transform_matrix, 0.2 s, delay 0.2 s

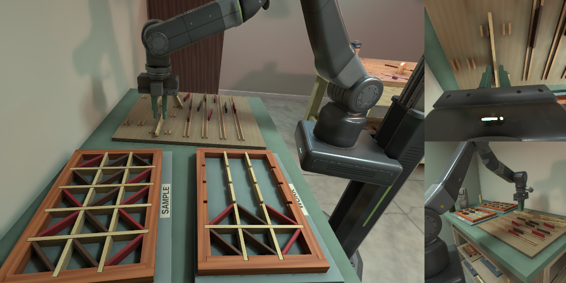R 651 196 54, 0 -1 -100, -97 -23 0, 16. Camera 388 796 368, 13 -84 -53, -98 -20 8
matrix: 0.232 -0.973 0.004 0.651 -0.973 -0.232 -0.006 0.196 0.007 -0.003 -1.000 0.054; gripper: 0.016

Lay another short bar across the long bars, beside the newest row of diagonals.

matrix: 0.231 -0.973 0.001 0.656 -0.973 -0.231 -0.004 0.175 0.004 0.000 -1.000 0.033
